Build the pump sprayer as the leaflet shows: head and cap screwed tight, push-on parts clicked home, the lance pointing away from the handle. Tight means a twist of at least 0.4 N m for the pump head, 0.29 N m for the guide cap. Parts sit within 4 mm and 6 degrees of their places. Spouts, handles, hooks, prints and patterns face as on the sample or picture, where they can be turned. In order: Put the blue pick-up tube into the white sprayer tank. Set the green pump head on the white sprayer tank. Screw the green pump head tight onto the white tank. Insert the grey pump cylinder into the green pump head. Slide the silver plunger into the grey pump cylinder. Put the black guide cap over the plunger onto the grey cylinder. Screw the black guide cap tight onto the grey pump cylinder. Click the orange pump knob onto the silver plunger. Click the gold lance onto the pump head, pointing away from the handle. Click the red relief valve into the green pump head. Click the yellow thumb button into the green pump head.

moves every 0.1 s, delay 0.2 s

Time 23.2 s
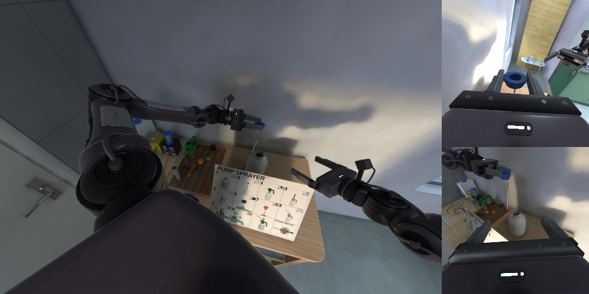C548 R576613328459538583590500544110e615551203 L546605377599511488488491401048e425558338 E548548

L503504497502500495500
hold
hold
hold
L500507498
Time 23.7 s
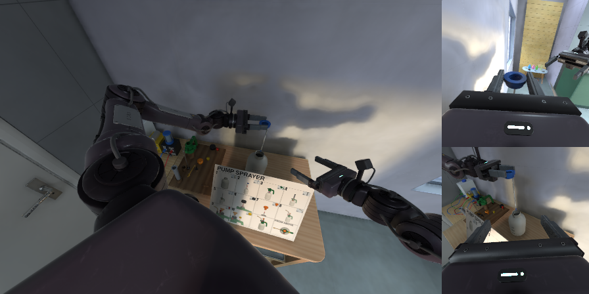C548 R576613328459538583590500544110e614551203 L550605376599500488488500401048e431560341 E548548

L500515498500500501500
L500522498
L500526498
L501531498
L502534497
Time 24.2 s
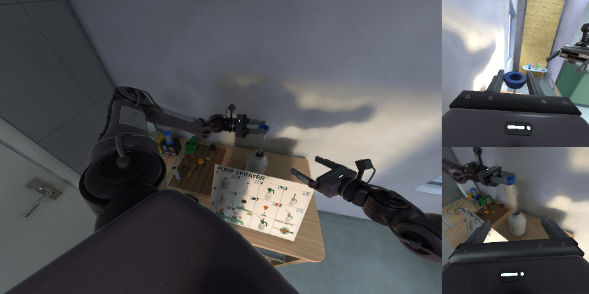C548 R576613328459538583590500544110e614551203 L550612376599500488488500401048e434562343 E548548

L503536497
L504536497
L503536497
L503535497
L503531497
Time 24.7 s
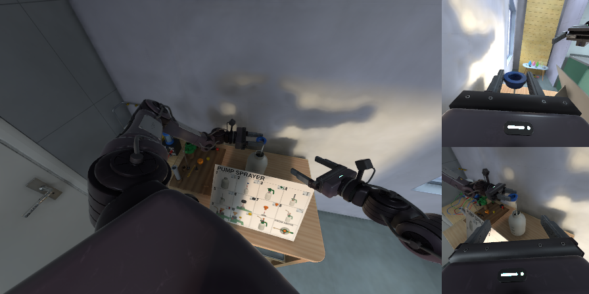C548 R576613328459538583590500544110e614551203 L551632376599500488488500401048e445574344 E548548

L504526497
L504521497
L503518497e519522492
L502514498
L502511498
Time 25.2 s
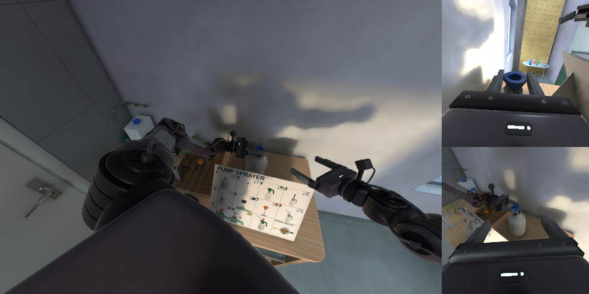C548 R576613328459538583590500544110e614551203 L553648375599500488488500401048e454589341 E548548

L501508498
L500507498
L499503498
hold
hold
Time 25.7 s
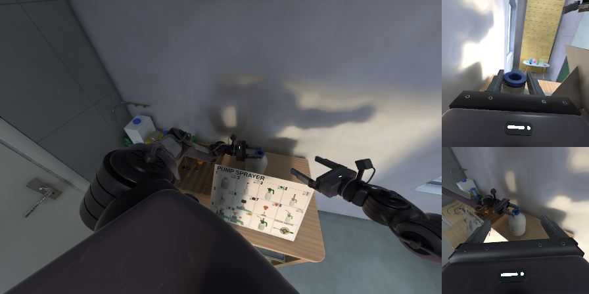C548 R576613328459538583590500544110e614551203 L554654375599500488488500401048e460596337 E548548

hold
hold
hold
L500497498
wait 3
L500498498501500500522
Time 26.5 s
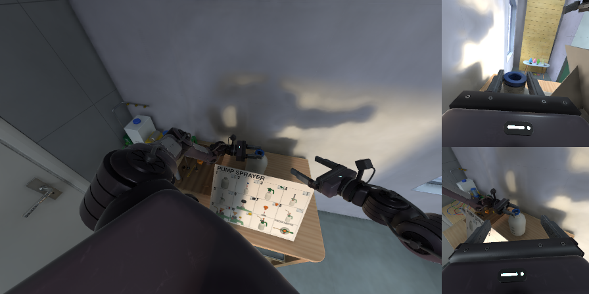C548 R576613328459538583590500544110e614551203 L554654375599500488488500401048e459596337 E548548

hold
L500498498500500500500
hold
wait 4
L500489498
L498480498499500501497
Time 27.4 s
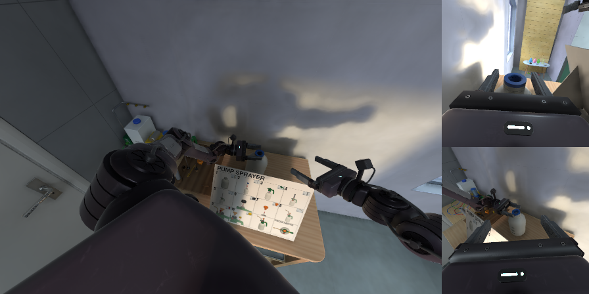C548 R576613328459538583590500544110e614551203 L554653375599501488488500401070e459596337 E548548

L488478502494500506500
L477480505487500512500
L470485507483498516500
L467491508482497517500
L466495508482496517494
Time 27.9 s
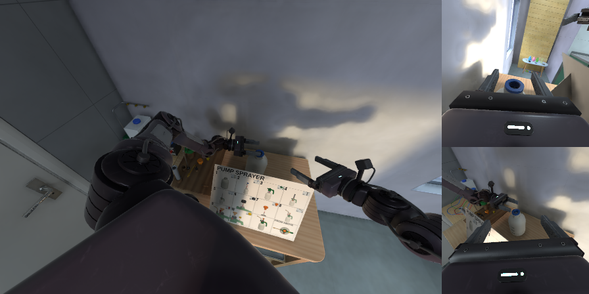C548 R575613328459538583590500544110e614551203 L549645377599508488489489401070e450581343 E548548

L467496508482495517491
L468497509483494517500
L467498509483493517496
L466498508483492517500
L466499508484491518497
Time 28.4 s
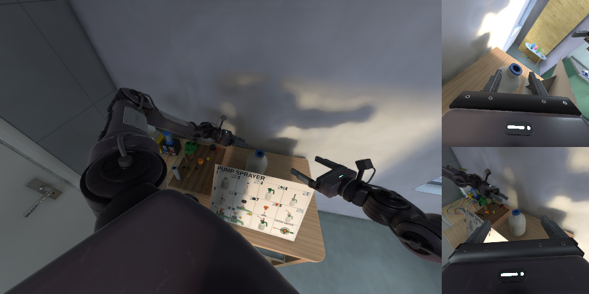C548 R576613328459538583590500544110e615551203 L531643382593535489507455411058e432562342 E548548

L466500509484490518500
L466501509485489517497
L466502509486488517500
L465503508486487517497
L465504508487486517500
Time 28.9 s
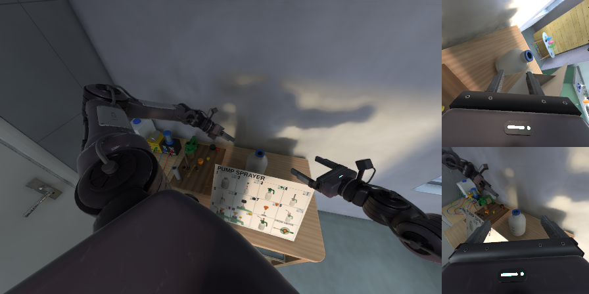C548 R576613328459538583590500544110e615551203 L513643388580560491539438432048e422557336 E548548

L465504508488485517497
L465504509489484517500
L465506509489483517500
L466507509491483516500
L466507509492483516500
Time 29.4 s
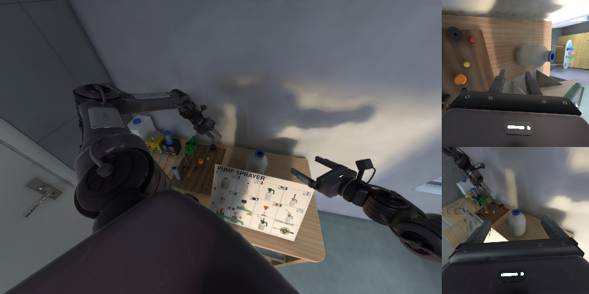C548 R576613328459538583590500544110e615551203 L494645394560580493573442463042e420556334 E548548

L466507508493482516500
L466508508494481516497
L465509508495481516497
L465509509496481515500
L465510509497480515497
